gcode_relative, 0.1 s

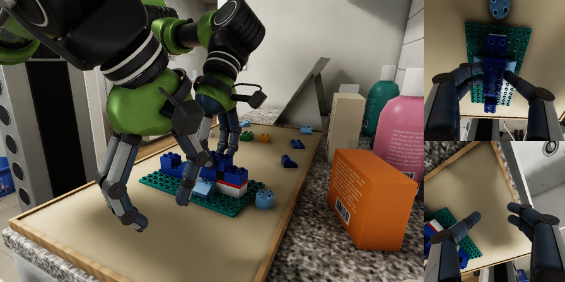R 617 -281 94, 0 0 -100, -36 -93 0, 43, tips 0 -31 145, 12 29 147, -12 30 146. L 591 -89 81, -1 4 -100, -9 -100 -4, 31, tips 0 23 144, 12 -25 146, -12 -25 146. Base. Camera 793 -476 251, -46 84 -30, 88 48 0

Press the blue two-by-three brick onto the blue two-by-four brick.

T1 G91 G1 X-0.4 Y-0.1 Z0.2 A0.0 B0.0 C0.0 S43.6
T2 G91 G1 X-0.3 Y-0.3 Z5.6 A0.0 B0.0 C0.0 S40.8
T2 M100 (thumb) 0.0 2.1 0.0
T2 M100 (index) 0.0 -1.3 0.0
T2 M100 (middle) 0.0 -1.3 0.0
